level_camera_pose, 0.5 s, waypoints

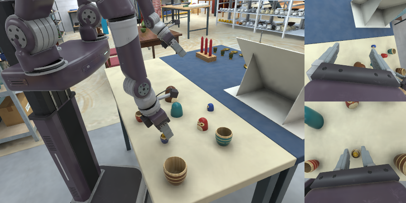R 6 439 525, 32 93 18, 46 1 -89, 37. L 126 292 946, 63 73 -26, -4 -30 -95, 94. Base. Camera 487, -5 51 86, 100 10 0
R501610381532593518546501411037 L532573486563573474496470405094 B500500500

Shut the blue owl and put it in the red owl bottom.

R511602389532592520553500415054
